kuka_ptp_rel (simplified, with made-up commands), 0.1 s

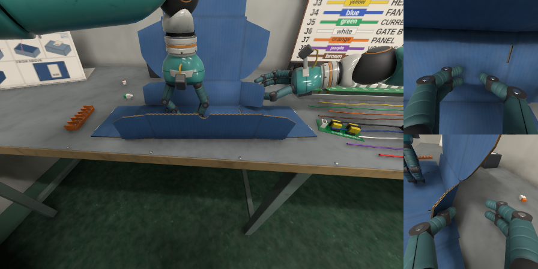R joints 51 54 -49 70 140 -40 -6, 602 -180 845, 41 82 -39, 91 -38 15, 53, tips 0 -36 146, 12 34 147, -12 34 147. L joints 74 27 -58 80 64 -94 -29, 499 40 818, 1 1 -100, 2 100 1, 27, tips 0 24 144, 12 -21 145, -12 -21 145. Torso joints 467. Base. Head 0 42. Camera 190 0 1023, 74 0 -67, 0 -100 0

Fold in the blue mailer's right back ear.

R: PTP_REL {A1 0.07, A2 -0.96, A3 0.22, A4 -0.41, A5 0.63, A6 -2.20, A7 0.08}
R: GRIP(53.5)
L: GRIP(34.2)
